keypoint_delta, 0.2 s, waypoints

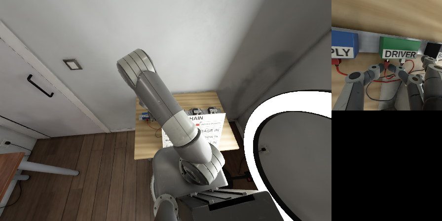R -43 897 471, 28 96 3, 95 -28 16, 7, tips 0 -18 175, 30 99 175, 0 13 177, -30 95 176. Base. Camera 940, 0 85 53, 100 0 0

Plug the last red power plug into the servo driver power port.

R500501505507498501493502499t500518492i500500500m500473487r500500500
